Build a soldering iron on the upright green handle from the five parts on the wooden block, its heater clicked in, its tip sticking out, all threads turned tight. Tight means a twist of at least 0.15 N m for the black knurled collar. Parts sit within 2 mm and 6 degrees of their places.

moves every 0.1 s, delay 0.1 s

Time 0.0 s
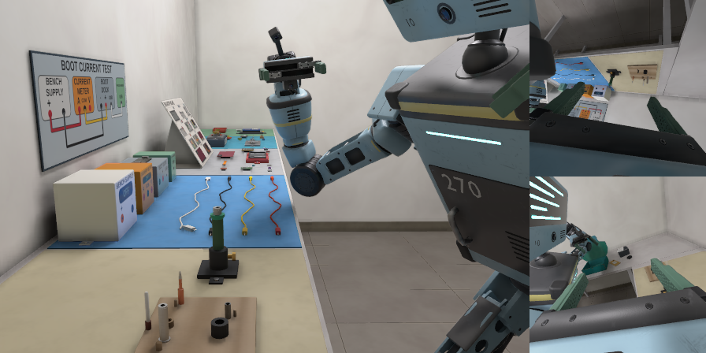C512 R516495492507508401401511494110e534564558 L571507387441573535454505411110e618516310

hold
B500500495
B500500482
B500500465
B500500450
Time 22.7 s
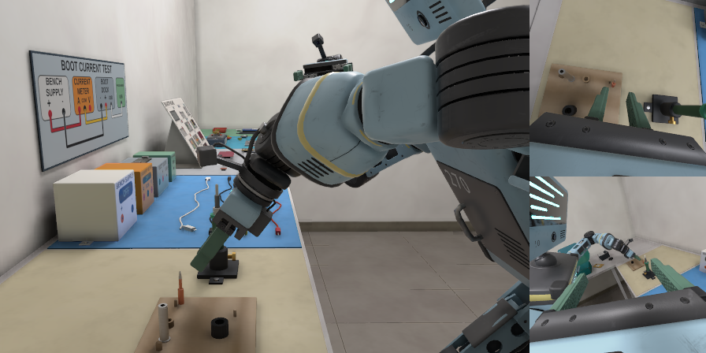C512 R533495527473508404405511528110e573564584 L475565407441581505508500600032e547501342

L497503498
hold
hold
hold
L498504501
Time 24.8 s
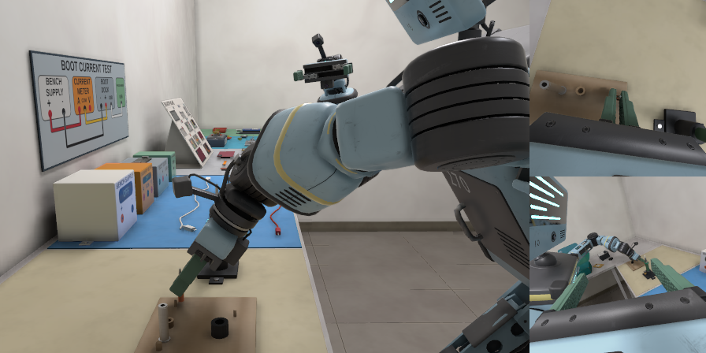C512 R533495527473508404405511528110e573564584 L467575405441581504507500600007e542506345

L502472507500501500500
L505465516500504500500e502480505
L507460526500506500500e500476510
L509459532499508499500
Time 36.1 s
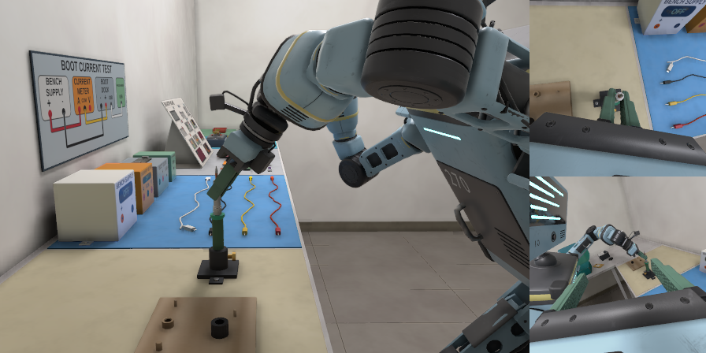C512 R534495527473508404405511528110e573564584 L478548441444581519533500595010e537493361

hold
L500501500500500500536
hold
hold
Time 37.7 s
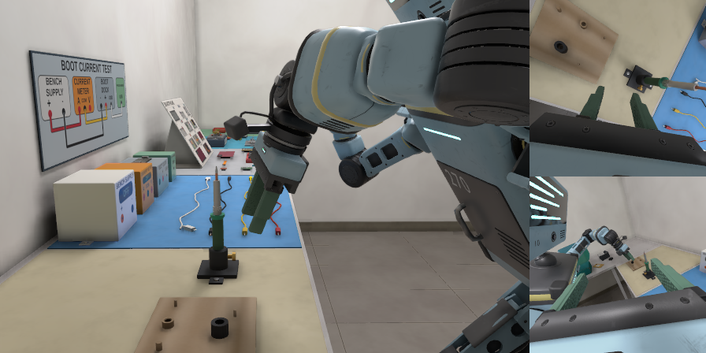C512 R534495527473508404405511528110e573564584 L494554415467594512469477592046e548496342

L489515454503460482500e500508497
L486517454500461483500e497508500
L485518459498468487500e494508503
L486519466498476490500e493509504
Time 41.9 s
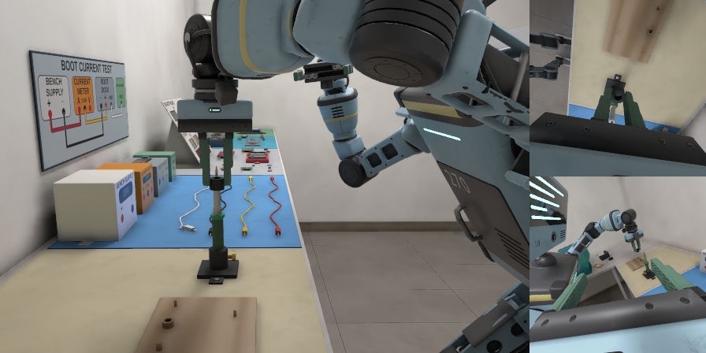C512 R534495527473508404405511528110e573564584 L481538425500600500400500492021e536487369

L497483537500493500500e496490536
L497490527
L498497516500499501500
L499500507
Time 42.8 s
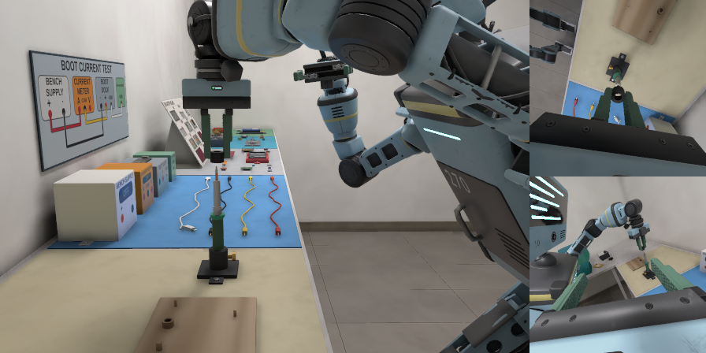C512 R534495527473508404405511528110e573564584 L480531441500600500401500483021e533484386

L498513502
L499516501
L500516500
L500515500
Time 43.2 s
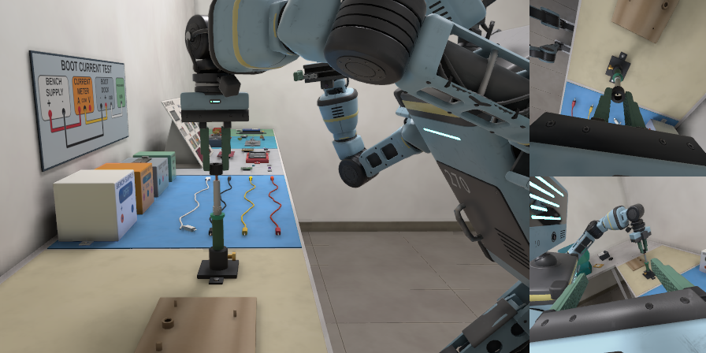C512 R534495527473508404405511528110e573564584 L479538442500600501401501483021e532487386

L500512500
L500509500
L500506500
L500505500
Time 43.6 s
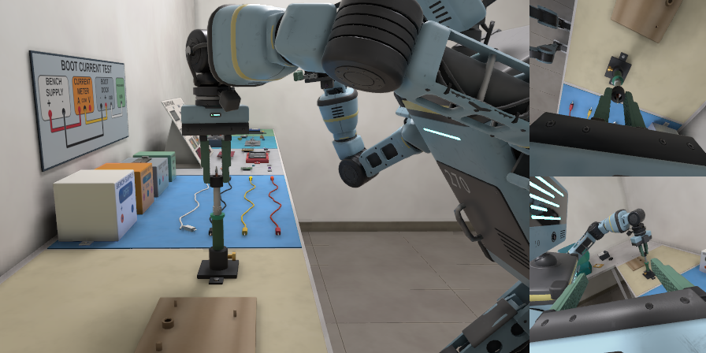C512 R534495527473508404405511528110e573564584 L479542442500600501401501483021e531489385

hold
hold
hold
L500503500
L500508500e500500500
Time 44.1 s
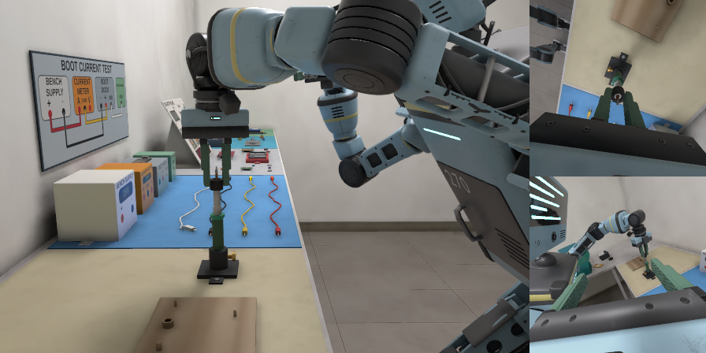C512 R534495527473508404405511528110e573564584 L479543442500600501401501483021e531490385

L500511500
L501511500
L501513500
L500512500
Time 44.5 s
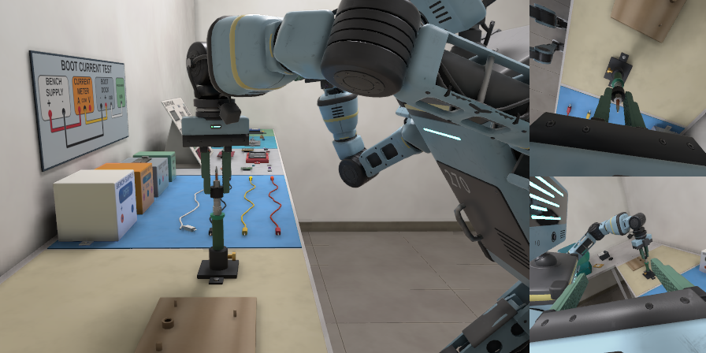C512 R534495527473508404405511528110e573564584 L479547442500600501401500483021e530491384

L500510500
L500508500
L500506500
L500505500
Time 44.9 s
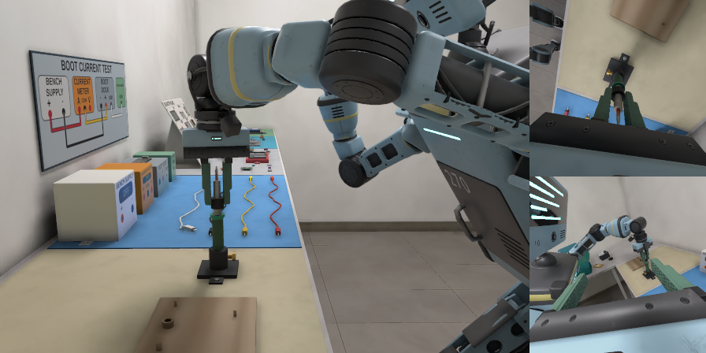C512 R534495527473508404405511528110e573564584 L479552442500600501401500483021e530493384

hold
hold
L500502500500500500525
hold
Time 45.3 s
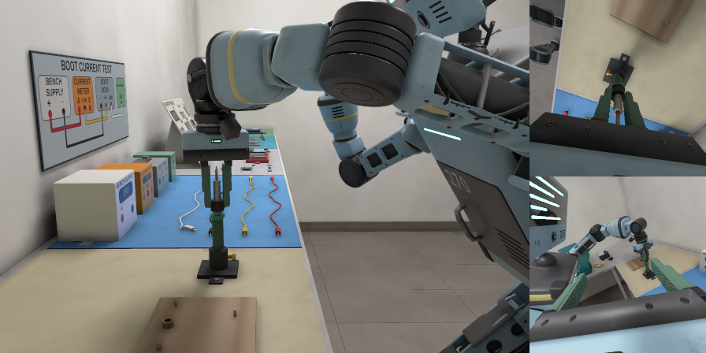C512 R534495527473508404405511528110e573564584 L479553441501600501402501483021e529493384

hold
hold
hold
L501499499
L501498499500500501500
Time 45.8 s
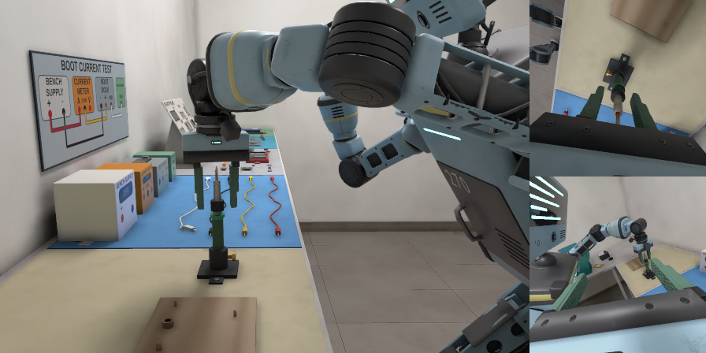C512 R534495527473508404405511528110e573564584 L479553441501600501402501483046e529493384

hold
hold
hold
L499500500
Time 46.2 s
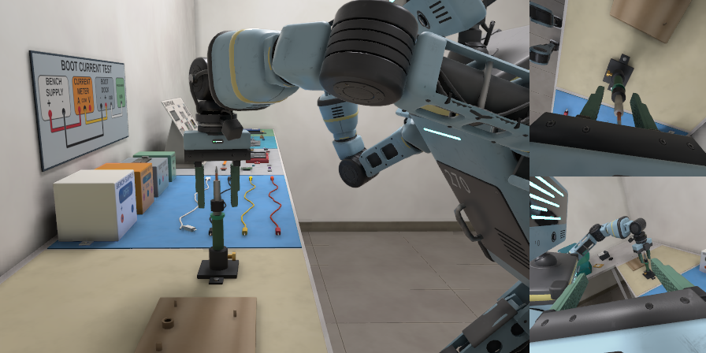C512 R534495527473508404405511528110e573564584 L479553441500600501401500483046e530493383

L499500500500500500460
L499500500500500500460
L500500500500500500462
hold
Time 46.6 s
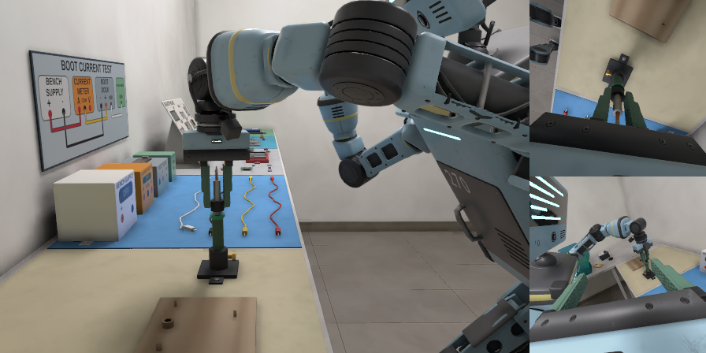C512 R534495527473508404405511528110e573564584 L479553441500600501402500483022e530493383

hold
L500501500
L500502500
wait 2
L500502500500522500500
L500502500499544500500e498505500
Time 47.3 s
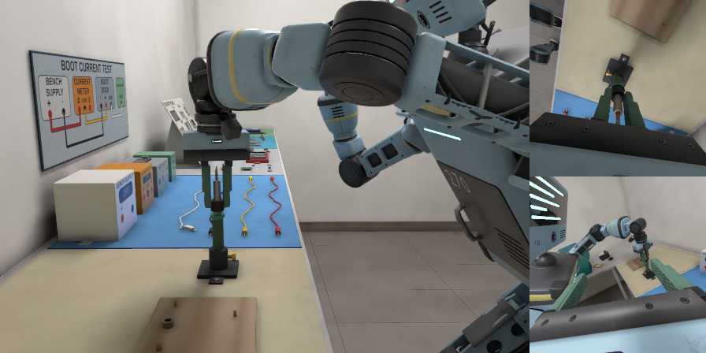C512 R534495527473508404405511528110e573564584 L479553441500600501402500483021e530493383

L500502500499551500500
L500502500500552500500
L500502500500552499500e498507499
L500502500499553499500
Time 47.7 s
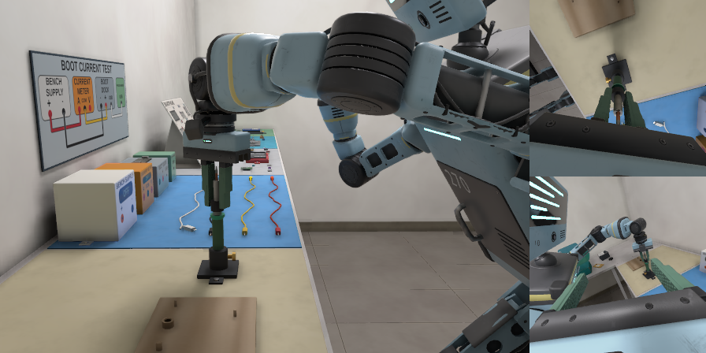C512 R534495527473508404405511528110e573564584 L479553441500600501419499559021e529496382

L499502500499552499500
L499501500499552499500e498505502
L499501500499552499500
L499501500499552500500
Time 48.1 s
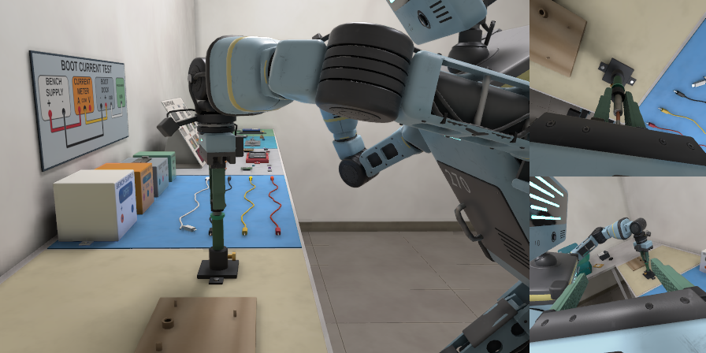C512 R534495527473508404405511528110e573564584 L479553441500600501484499599021e528499382

L499501501499552500500e499504501
L499501501499552500500
L499501501499553500500
L499501501499553500500e499505501
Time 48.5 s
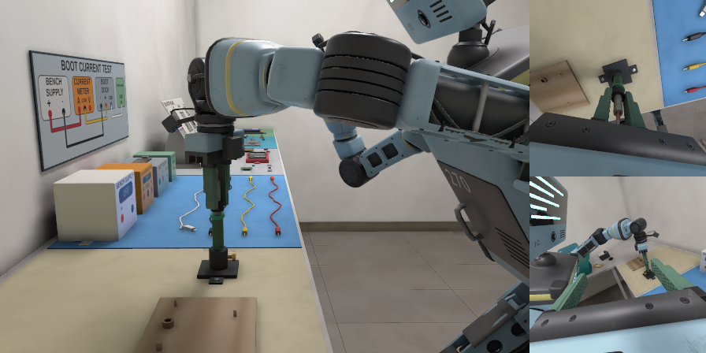C512 R534495527473508404405511528110e573564584 L479553441500600501558499581021e528501381

L499501501499553500500
L499501501499552500500e500501501
L499501501500552500500
L500501501500552500500
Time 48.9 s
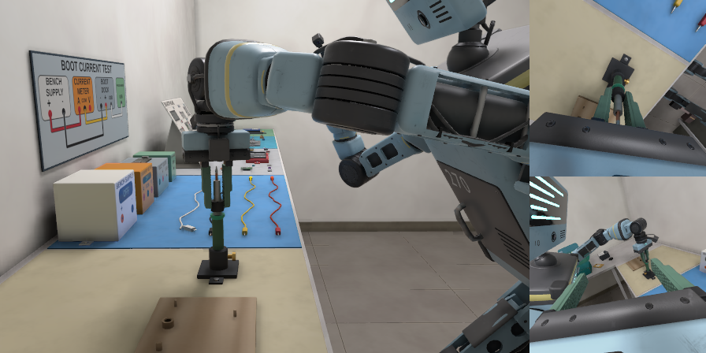C512 R534495527473508404405511528110e573564584 L479553441500600500599500516021e527503381

L500501501499552500500
L500501501499552500500e499501502
L500500501500552500500
L500500501500553500500
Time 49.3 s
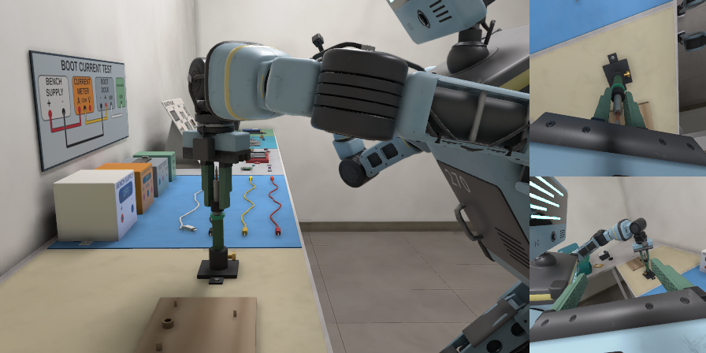C512 R534495527473508404405511528110e573564584 L479553441500600500581500442021e527504381

L500500501499552499500
L500500501499552499500e499503503
L500500501499551500500
L500500501499552500500e500500501
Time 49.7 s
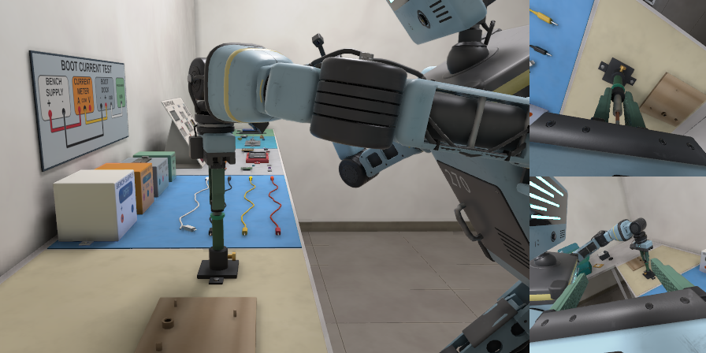C512 R534495527473508404405511528110e573564584 L479553441500600500516501401021e527506381

L500500501499552500500
L500500501499548500511
L500500501499529500500
L500500501499510500500
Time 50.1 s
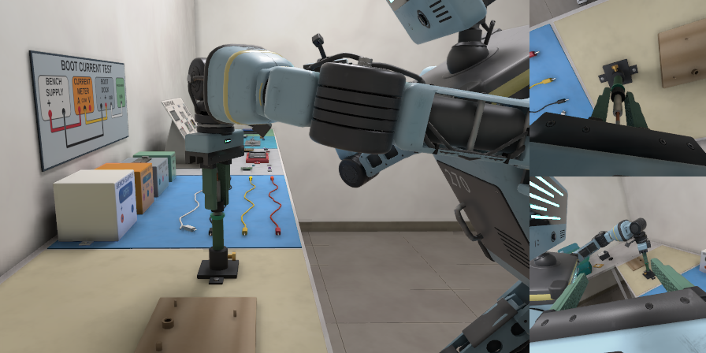C512 R534495527473508404405511528110e573564584 L479553441500600501447501415032e526508381

hold
L500500499500496500500
L500500499500477500500e500496499
L500500500500457500500
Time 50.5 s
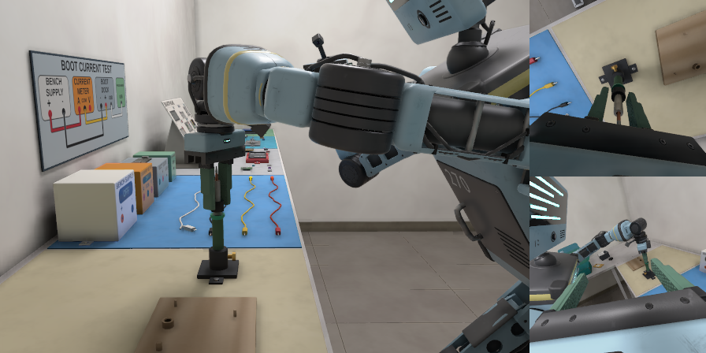C512 R534495527473508404405511528110e573564584 L479553441500600500450500413032e526508381

L500500501500447501500
L500501500500445501500e501495501
L500500500500446500500
L500499499500445500500
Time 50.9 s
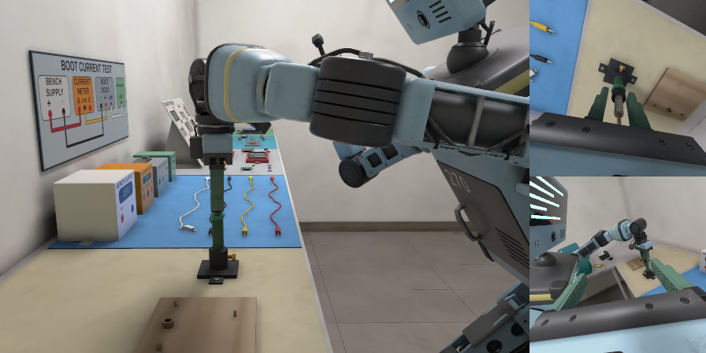C512 R533495527473508404405511528110e573564584 L479554441500600500526500404032e527506381

L500499500500445500500e501497500
L500500500500445500500
L500500500500446501500e502494499
L500501500500446501500
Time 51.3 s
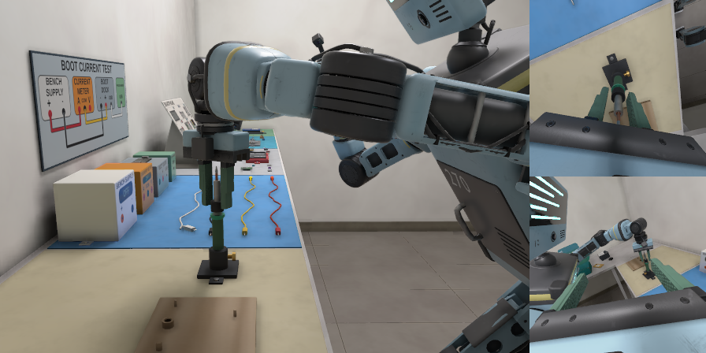C512 R534495527473508404405511528110e573564584 L479553441500600500589500454032e527505382

L500500500500445500500
L500500500501445500500e500496501
L500500500501445500500
L500499500500445500500e502494500
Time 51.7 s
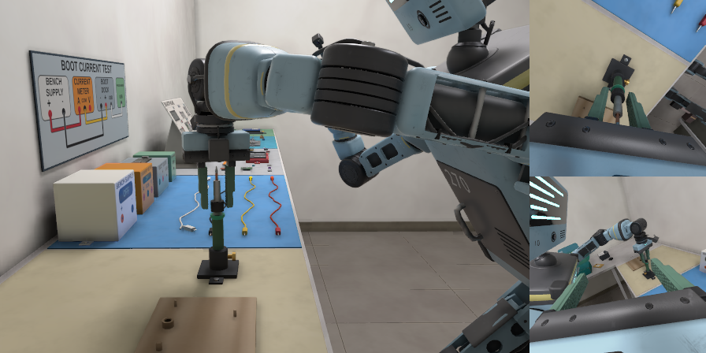C512 R533495527473508404405511528110e573564584 L479553441500600500594500535032e527503382

L500501500500445500500
L500500500500446501500e502494499
L500500499500446500500
L500499500500445500500e502493501
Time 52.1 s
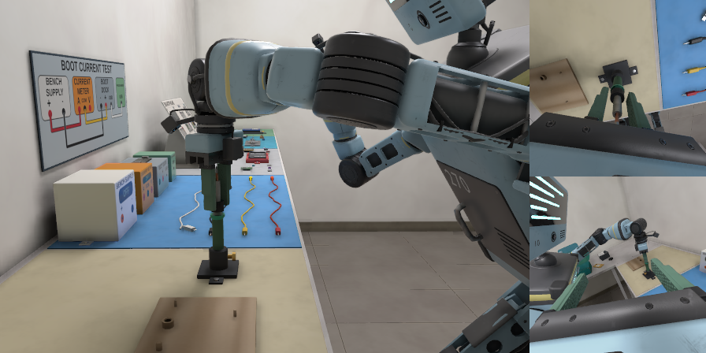C512 R534495527473508404405511528110e573564584 L479553441500600500537500593032e527501382

L500500500500445500500
L500500500500445501500
L500501500500446501500e502494500
L500500500500446500500
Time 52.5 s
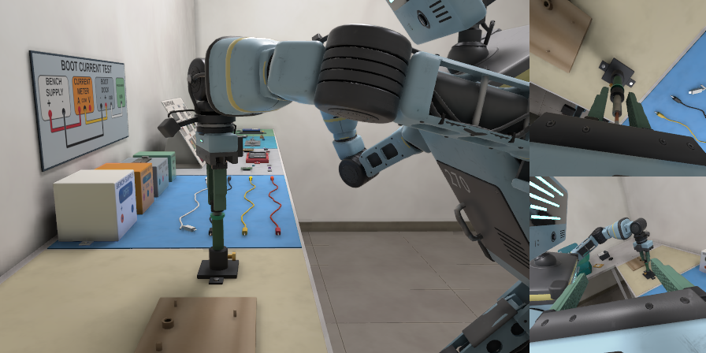C512 R534495527473508404405511528110e573564584 L479553441500600500456500590032e528499382

L500500500501445500500e502492501
L500500500501445501500
L500499500500446501500
L500500500500449500500e502493503
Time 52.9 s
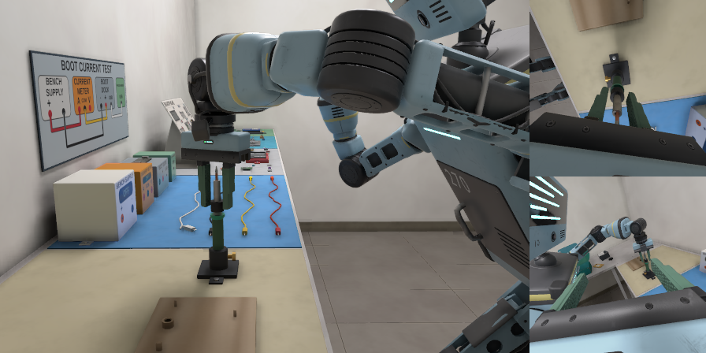C512 R534495527473508404405511528110e573564584 L479553441500600500404500528032e529495383

L500500500500468500500
hold
hold
L500501500500500500477
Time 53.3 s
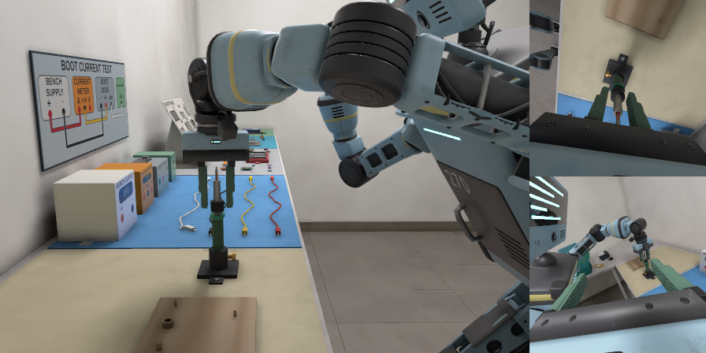C512 R534495527473508404405511528110e573564584 L479553441500600500401500490032e529493383

hold
L500500500
hold
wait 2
L500500500500523500500
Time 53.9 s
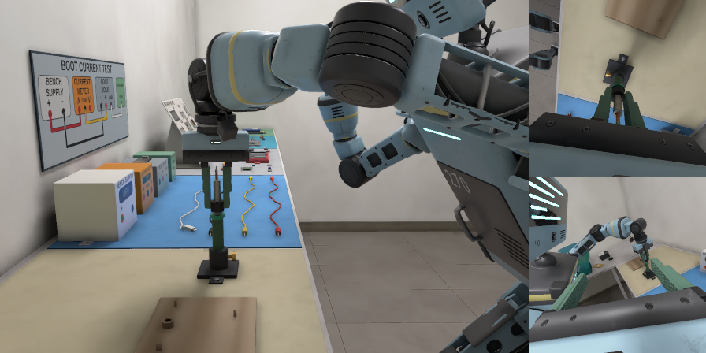C512 R534495527473508404405511528110e573564584 L479553441500600500401500490021e529494383

L500500500500546500500e498506498
L500500500500554500500
L500500500500555500500
L500500500499555499500e499505500
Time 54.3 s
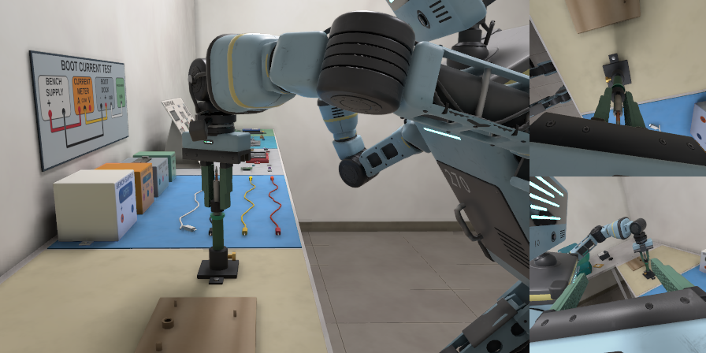C512 R534495527473508404405511528110e573564584 L479553441500600501410500543021e529496382

L499500500499554499500
L499500500499555499500
L499500500499555499500e499505501
L499500500499555500500
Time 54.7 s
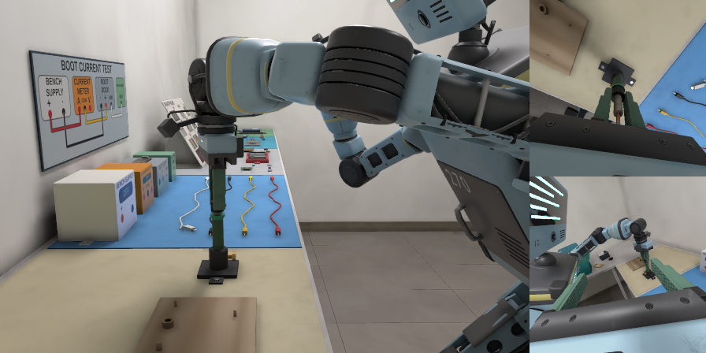C512 R534495527473508404405511528110e573564584 L479553441500600501482499598021e528499382

L499500501499555500500
L499500501499555500500e499503502
L499500501499554500500
L499500501499555500500
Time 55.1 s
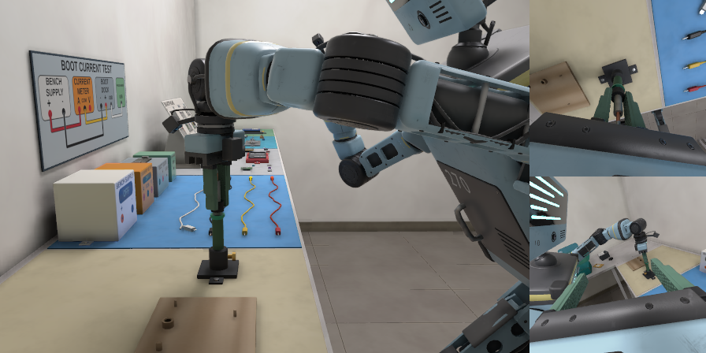C512 R534495527473508404405511528110e573564584 L479553441500600501561499580021e528501381

L499500501499555500500e499503502
L499500501499555500500
L499500501499554500500
L500500501499554500500e499503502
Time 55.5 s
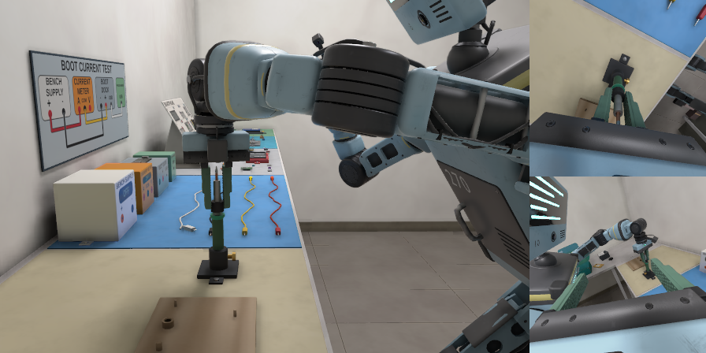C512 R534495527473508404405511528110e573564584 L479553441501600500600499509021e527503381

L500500502499555501500
L500500502499555501500
L500500502500555500500e499501502
L500500502500555500500
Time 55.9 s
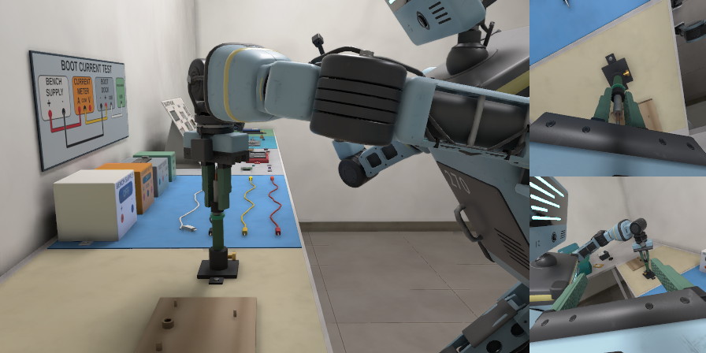C512 R533495527473508404405511528110e573564584 L479554441500600500574500433021e527506381

L500500501500555500500
L500500501500555500500e499502501
L500500501499555500500
L500500501499555500500
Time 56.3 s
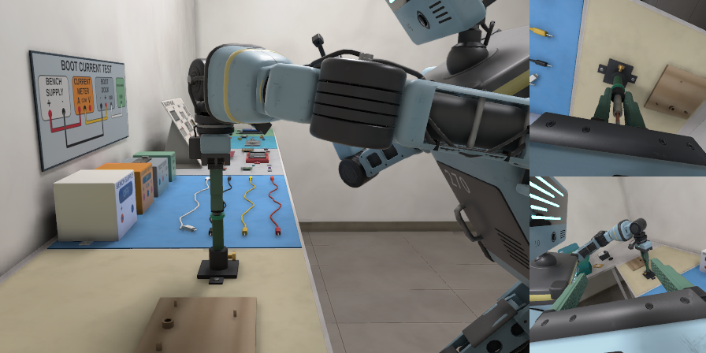C512 R534495527473508404405511528110e573564584 L479554441500600500500500400021e527507381

L500500501499551500511e499502501
L500500501499532500500
hold
hold
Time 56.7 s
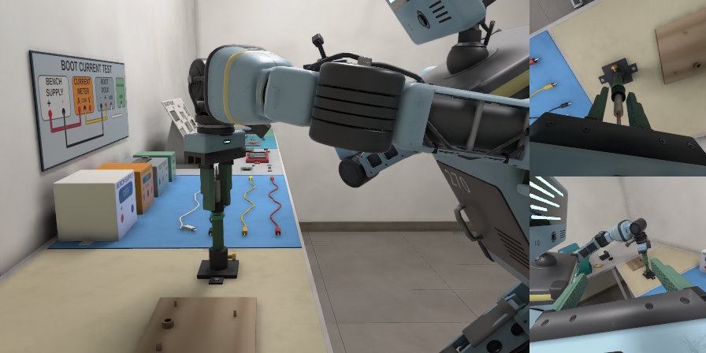C512 R534495527473508404405511528110e573564584 L479554441500600500444500417032e526508381

L500500500500496500500
L500499500500477500500
L500499500500456500500e502496500
L500500500500447500500
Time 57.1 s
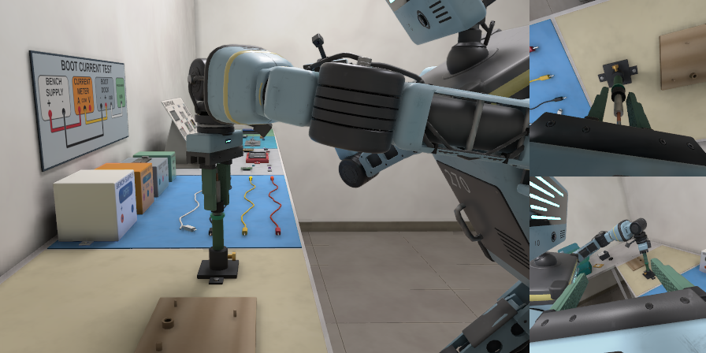C512 R534495527473508404405511528110e573564584 L479553441500600500465500406032e526508381

L500500500500446500500
L501501500500445500500e501496500
L500501500500445501500
L500500500500445501500
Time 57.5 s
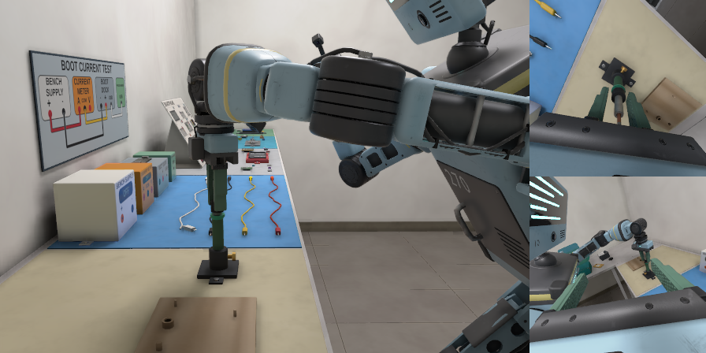C512 R533495527473508404405511528110e573564584 L479553441500600500545500411032e526506382

L500500500500446500500e501495501
L500500499500445500500
L500499500500445501500
L500500500500445501500e501496500
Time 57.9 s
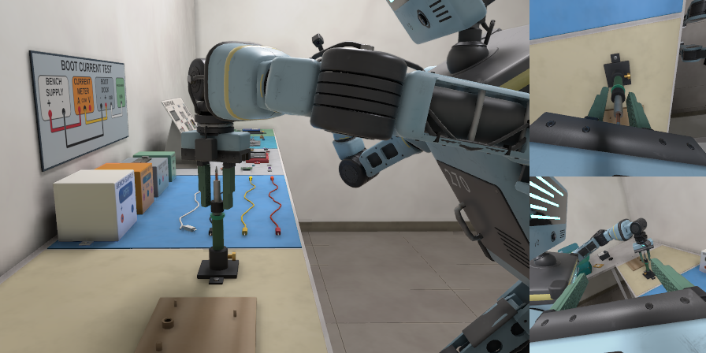C512 R534495527473508404405511528110e573564584 L479553441500600499596500474032e527504382

L500500500501446500500
L500500500501446500500e501495500
L500500500500445500500
L500500500500445500500
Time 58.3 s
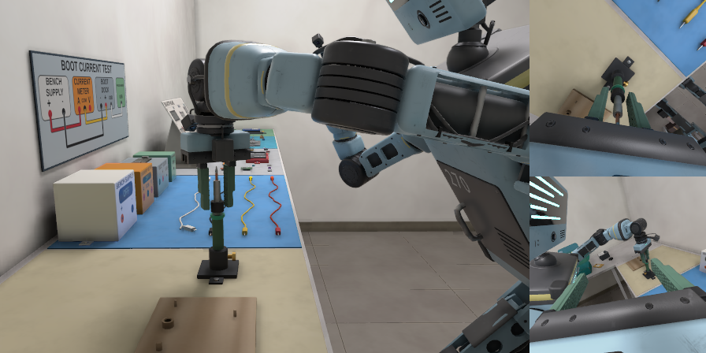C512 R533495527473508404405511528110e573564584 L479553441500600500585500553032e527503382

L501500500500445500500e502495499
L500500500500445501500
L500500500500446501500e502493500
L500500500501446500500
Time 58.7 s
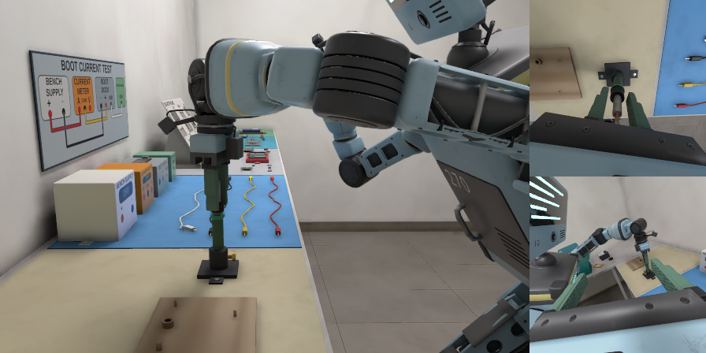C512 R534495527473508404405511528110e573564584 L479553441500600500517500598032e528501382

L500500500500445500500
L500500500500445500500e502493501
L500500500500446501500
L500500499500446501500e502492501
